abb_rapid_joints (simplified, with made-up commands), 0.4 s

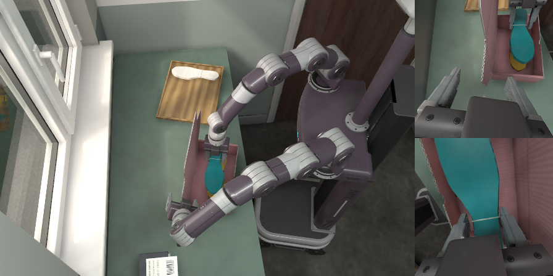R joints -36 51 25 64 10 37 -61, 456 131 131, -1 13 -99, 100 -1 -1, 55. L joints 39 73 -8 54 -138 -87 32, 544 383 254, 18 -72 -67, -96 1 -27, 80. Torso joints 804. Base. Camera 385 894 1541, 7 -52 -85, -99 -15 0
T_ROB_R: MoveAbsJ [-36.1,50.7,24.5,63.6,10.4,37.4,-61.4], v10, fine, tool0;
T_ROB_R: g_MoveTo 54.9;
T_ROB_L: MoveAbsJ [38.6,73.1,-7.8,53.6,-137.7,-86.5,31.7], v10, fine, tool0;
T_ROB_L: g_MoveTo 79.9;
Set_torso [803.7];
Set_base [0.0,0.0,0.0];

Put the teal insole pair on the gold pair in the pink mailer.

T_ROB_R: MoveAbsJ [-36.0,59.3,25.1,58.4,11.7,33.3,-62.9], v150, fine, tool0;
T_ROB_R: g_MoveTo 44.5;
T_ROB_L: MoveAbsJ [38.6,73.1,-7.8,53.7,-137.7,-86.4,31.7], v10, fine, tool0;
Set_base [-0.1,-0.2,0.0];
